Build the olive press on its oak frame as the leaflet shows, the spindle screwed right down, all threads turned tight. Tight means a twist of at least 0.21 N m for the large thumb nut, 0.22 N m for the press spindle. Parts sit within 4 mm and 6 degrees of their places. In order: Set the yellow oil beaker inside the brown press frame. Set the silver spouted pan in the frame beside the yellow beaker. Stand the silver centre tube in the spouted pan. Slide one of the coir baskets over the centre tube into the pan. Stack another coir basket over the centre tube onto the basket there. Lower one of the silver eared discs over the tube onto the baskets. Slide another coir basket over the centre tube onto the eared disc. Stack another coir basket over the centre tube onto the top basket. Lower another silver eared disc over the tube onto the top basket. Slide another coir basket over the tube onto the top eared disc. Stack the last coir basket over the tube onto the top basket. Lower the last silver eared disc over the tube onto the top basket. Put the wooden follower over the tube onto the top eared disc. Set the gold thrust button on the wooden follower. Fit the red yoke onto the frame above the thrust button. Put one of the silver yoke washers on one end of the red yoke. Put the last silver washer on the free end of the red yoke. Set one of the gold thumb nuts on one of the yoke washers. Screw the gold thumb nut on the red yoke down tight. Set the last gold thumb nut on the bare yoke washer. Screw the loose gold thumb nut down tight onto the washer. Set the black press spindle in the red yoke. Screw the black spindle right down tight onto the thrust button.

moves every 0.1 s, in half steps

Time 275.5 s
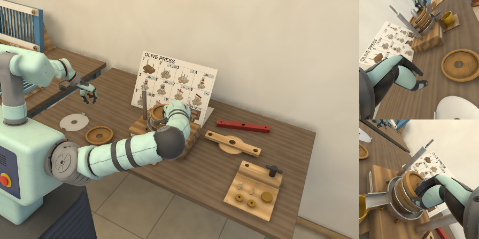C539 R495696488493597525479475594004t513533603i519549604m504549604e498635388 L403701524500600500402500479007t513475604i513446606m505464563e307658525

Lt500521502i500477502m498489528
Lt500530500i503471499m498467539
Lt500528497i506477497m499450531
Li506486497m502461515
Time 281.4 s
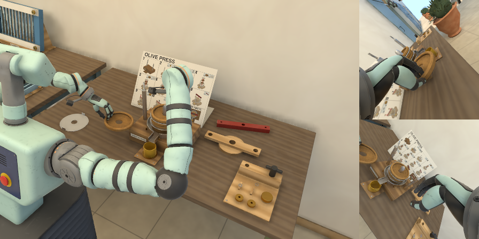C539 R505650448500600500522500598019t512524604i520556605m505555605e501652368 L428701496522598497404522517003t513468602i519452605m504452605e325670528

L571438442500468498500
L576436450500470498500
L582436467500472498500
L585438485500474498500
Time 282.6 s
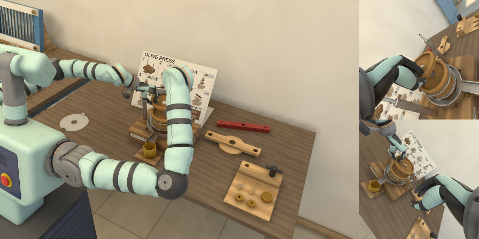C539 R506651448500600500522500598019t512524604i520556605m505555605e501651368 L479679498522597509410523464003t513468602i519452605m504452605e377651509

L500508504502496498500
hold
hold
hold
hold
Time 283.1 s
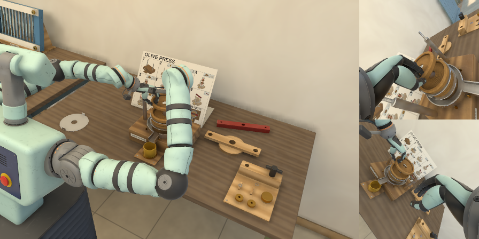C539 R505650448500600500522500598019t512524604i520556605m505555605e501651368 L479680498522597510410524463003t513468602i519452605m504452605e378651509

hold
L496498500
hold
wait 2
L496498496502500498500
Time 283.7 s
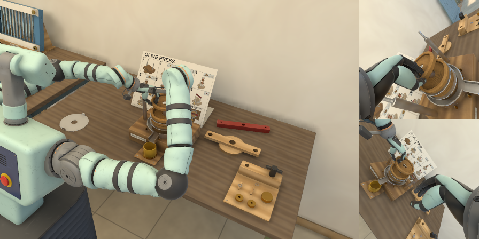C539 R505650448500600500522500598019t512524604i520556605m505555605e501651368 L479681498522597510410524463003t513468602i519452605m504452605e378652509

L496500494506500496500
L496502494505500494500
L496504494505500494500
L496512494506500496500t502483493m500510494
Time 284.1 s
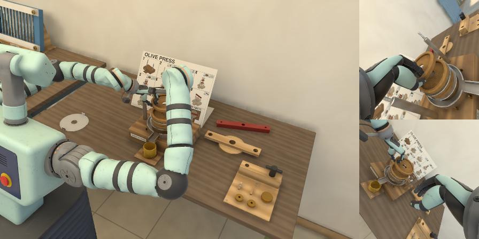C539 R505650448500600500522500598019t512524604i520556605m505555605e501651368 L479682498526596514411529464003t513468602i519452605m504452605e377653510

L496520498
L498526500
L498532500
L496530500
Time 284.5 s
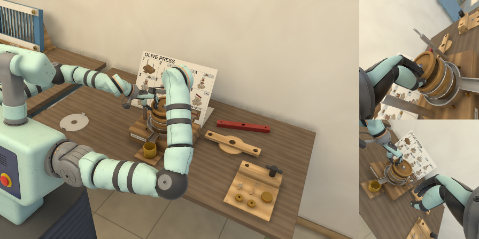C539 R505650448500600500522500598019t512524604i520556605m505555605e501651368 L479688498527595515412530465003t513468603i519452605m505452604e377657510

L496522498
L496512498
L496502500
L496498500
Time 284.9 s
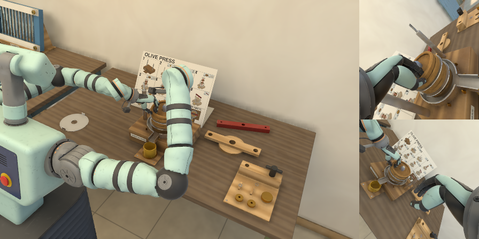C539 R505650448500600500522500598019t512524604i520556605m505555605e501651368 L479692498527595515412530465003t513468603i519452605m505452604e377659511

hold
hold
Lt500491497i499505498m500505498
Lt500501500i500501500m500501500
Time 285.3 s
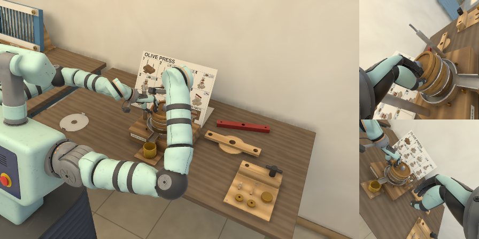C539 R505650448500600500522500598019t512524604i520556605m505555605e501651368 L479692498527595515412530465004t513468603i519452605m505452604e377659511

Li500499500m500499500
Lt500502500i500499500m500499500
Lt500502500i500498500m500498500
Lt500502500i500497500m500497500
Lt500503500i500497500m500497500
Li500496500m500497500
Lt500503501m500497500
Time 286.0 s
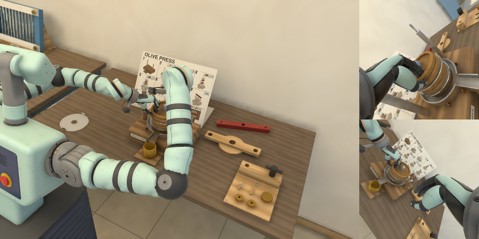C539 R505650448500600500522500598019t512524604i520556605m505555605e501651368 L479692498527595515412530465014t513473603i520446605m505447605e377659511

Lt500503501
L498482498i500499500
L496458498t500502501m501499500
L476452502500496504500e492462503
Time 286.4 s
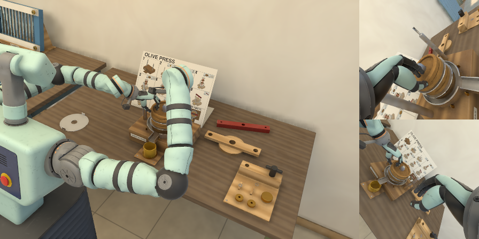C539 R505650448500600500522500598019t512524604i520556605m505555605e501651368 L478687498526595515412530464019t513476604i520445605m505445605e377657511

L442464505501488514500
L418488507502482520500
L406516508500480524500
L402534510498480526500
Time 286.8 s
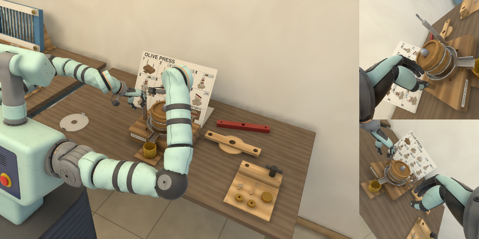C539 R505650448500600500522500598019t512524604i520556605m505555605e501651367 L461687500510598518413517453019t513477605i520445605m506445605e370649515

L402538510498480526500
L404540508498478526500
L406544508498478526500
L422548506496482522500
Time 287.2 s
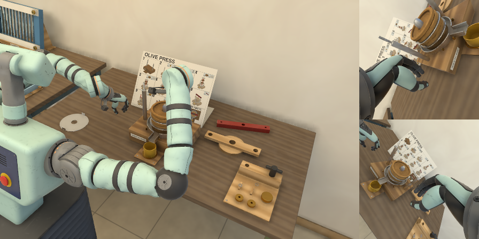C539 R505650448500600500522500598019t512524604i520556605m505555605e501651367 L440697502490598517420502440019t513477605i520445605m506445605e362646518

L446554504495486516500
L468546503497492512500
L486524501
L496508498
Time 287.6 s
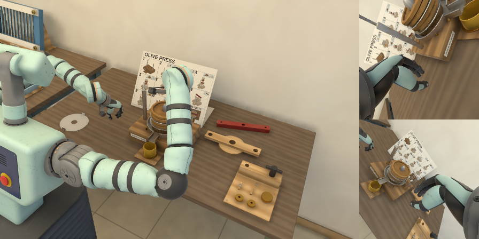C539 R505650448500600500522500598019t512524604i520556605m505555605e501651367 L435705503482597514423495436019t513477605i520445605m506445605e360648520

L498502498
hold
hold
B500500501
B498503510
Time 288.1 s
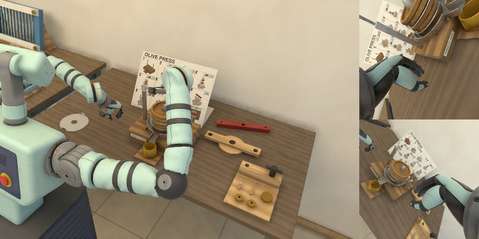C539 R505650448500600500522500598019t512524604i520556605m505555605e501651368 L434706503482597514423495436019t513477605i520445605m506445605e360648520

B495509527
B491515544
B489518555
B488520559
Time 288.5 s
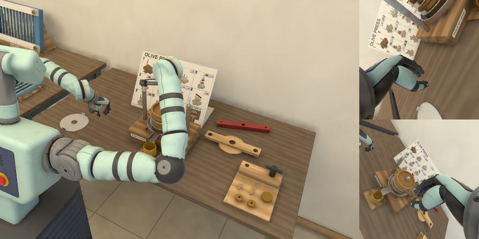C539 R492650464500600500510500600019t512524604i520556605m505555605e497651383 L415706510481597512431495428019t513477605i520445605m506445605e339648517

B489519556
B491515546
B494510531
hold
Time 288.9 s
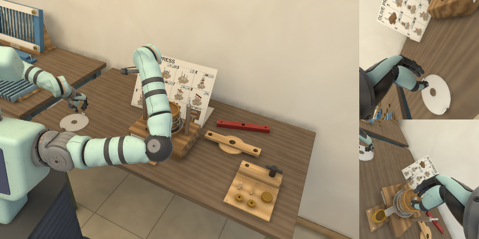C539 R474650480500600500496500600019t512524604i520556605m505555605e491651401 L391705515480597509442495419019t513477605i520445605m506445605e316648512

hold
hold
hold
hold
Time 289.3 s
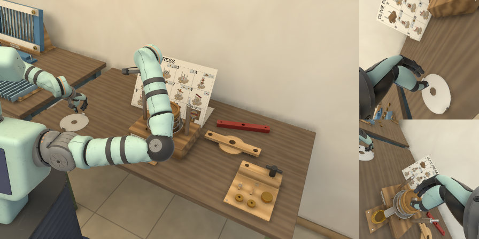C539 R475651480499600500496500600019t512524604i520556605m505555605e491651401 L392706515479597509442495419019t513477605i520445605m506445605e316648511

hold
hold
hold
hold
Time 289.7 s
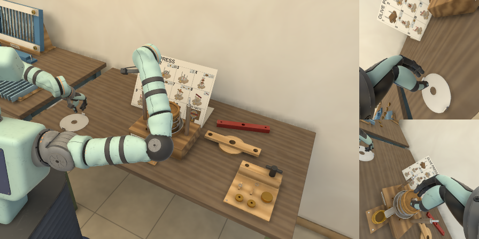C539 R474650480500600500496500600019t512524604i520556605m505555605e491651401 L392706515479597509442495419019t513477605i520445605m506445605e316648511

Lt500501500i500497501
Lt500509501i499488502m499508495
Lt500521501i497477501m498518479
Lt500529499i497472498m499518466
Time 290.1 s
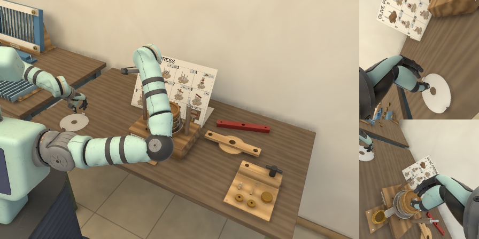C539 R474650480500600500496500600019t512524604i520556605m505555605e491651401 L392706515479597509442495419029t512485606i519433607m505454597e316648511

Lt500525498i495478497m500508469
Lm500502480
Li496495498m501501492
Li498499499m501500495
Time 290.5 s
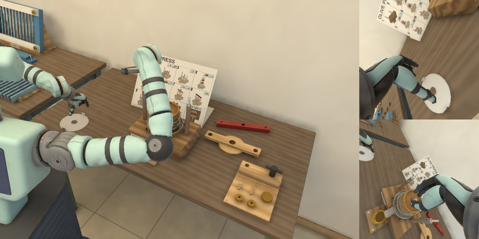C539 R474650480500600500496500600019t512524604i520556605m505555605e491651401 L392706515479597509442495419059t512509604i514411604m504464565e316648511

hold
hold
hold
Rt501498501i500502501
Rt500490502i499511502m499492493
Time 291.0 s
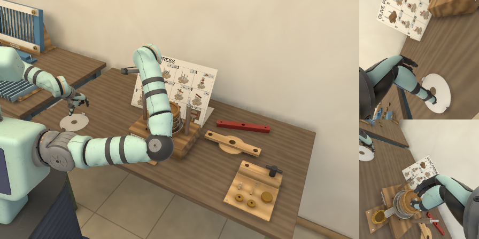C539 R474650480500600500496500600021t513522605i520557606m505555605e491651401 L392706515479597509442495419060t512510603i513411603m506463563e316648511

Rt500479501i496523501m499484480
Rt500472499i496528498m500484468
Rt500475497i494522496m501491468
Rm501496480
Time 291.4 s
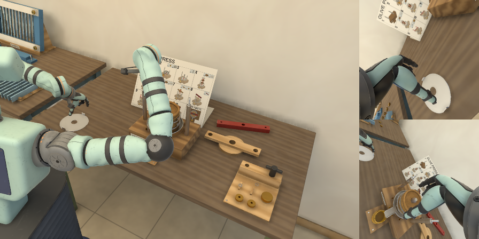C539 R474650480500600500496500600055t512494604i515586605m505537569e491651401 L392706515479597509442495419060t512510603i513411603m506463563e316648511

hold
Rm500499495
hold
hold
hold
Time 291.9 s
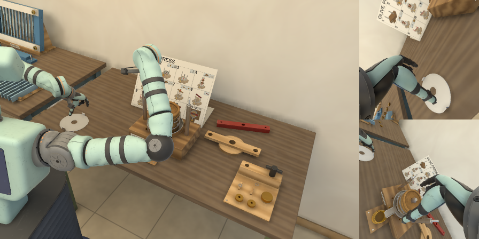C539 R474650480500600500496500600060t512490603i513589604m505536562e491651401 L392706515479597509442495419060t512510603i513411603m506463563e316648511

hold
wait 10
R494484495500490498500t500504501i499497501 L486480497500498502500t500496501i500503501
R487476491500478496500t500512502i499487502 L469468494498494506500t500490501i500513502
R475488484498470496500t501517501i500483501 L445498490497490512500t500485501i500518502
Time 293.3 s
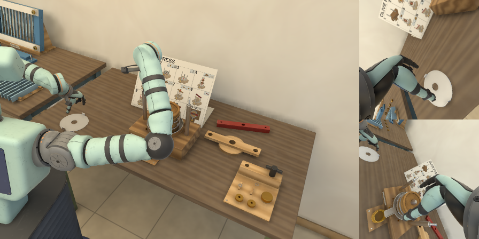C539 R473648479501600499485501599049t512497604i512581605m505536562e490650401 L387702514476597508445493417050t513503605i513419605m506463563e314645511

R464510477498466494500i500486501 L427538488495486516500t500487500i500515501
R462526477500464494500t500511500i500489500 L423558486493484517500t500489500i500512500
R462536477500462496500t500511500i500488500 L427564488493484517500t500488500i500511500
R460540479498462496500t500514500i500488500 L449562492495488514500t500487500i500511500
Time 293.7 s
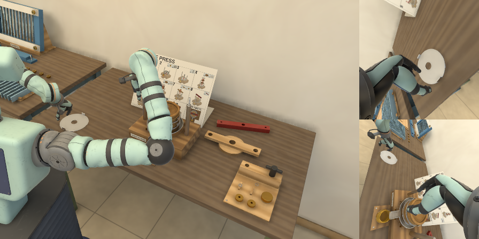C539 R465655474506600500458503591026t513512605i513564605m505536562e491655401 L371716512464593500456483412026t513488605i513436606m506463563e309646512

R458542481498464496500i500489500 L471554494497492510500t500489500i500508500
R458542481500464496500t500509500i500495500 L488536497t500491500i500506500
R458542483502462496500t500503500i500496500 L496514498t500499499i500505499
R459542487502462496500i500499500 L498504498t501491498i502513497m500500498
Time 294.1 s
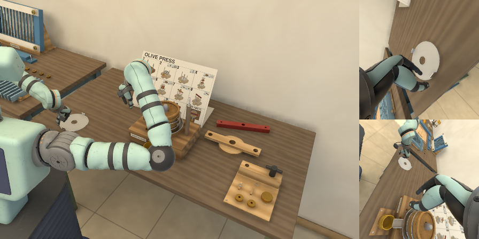C539 R456665471510600502435505576012t513522605i513557606m505536562e492662401 L369723511461592499459481411013t513479604i513444605m506463562e309650513

R457542489500464496500t500505498i501492498 Lt500499500i500501500m500501500
R455542492500464496500t500501500i500499500 Lt501492498i501507498m500500499
R455540494502462496500t500505499i501494499 Lt500502501i499495501m500500501
R454536498504462496500t500510497i501490497m500500498 Lt499501501
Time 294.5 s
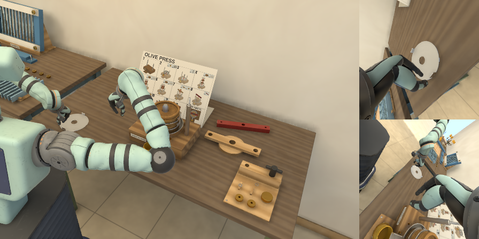C539 R447675470512599506416507554006t513525604i514552605m505536562e492667403 L369723511461592499458481411007t513475604i513448604m506463562e309651513

R452534502504464496500t499499500i499502500m500501500e500508528 Lt499503501
R452532506502464496500i499506501e503506532
R451530510502464498500t500494502m500500501e501500538
R449526516504464498500e500500548
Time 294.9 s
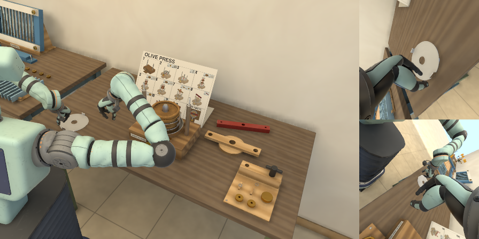C539 R437683473513599511405509529009t513524604i513555605m505537562e493667409 L369723511461592499458481411010t513477604i513445605m506463562e309651513

R448524522506462498500
R448522528506462498500
R448520532506464498500
R447518536506464498500
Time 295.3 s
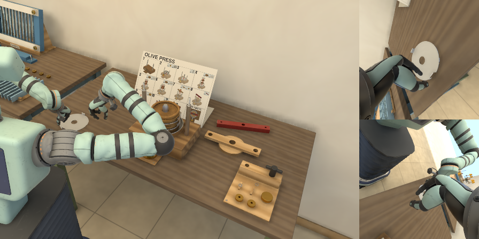C539 R426688480511598518401511502010t513523605i513555605m505536562e491669425 L369723511461592499458481411010t513477604i513445605m506463562e310651513

R447518540506464498500
R447518544506464498500
R448518548506464500500e455544590
R448518552508464499500e449544582
